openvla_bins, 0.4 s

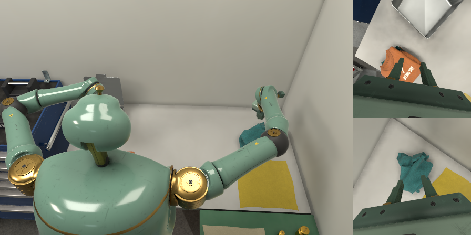R 415 11 1282, 24 48 84, 69 53 -50, 47. L -329 27 1219, 1 68 74, 91 -30 27, 43. Base. Camera 1131, -1 -68 -74

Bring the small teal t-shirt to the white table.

157 152 136 139 159 143 101 128 128 128 128 128 128 100 128 128 128
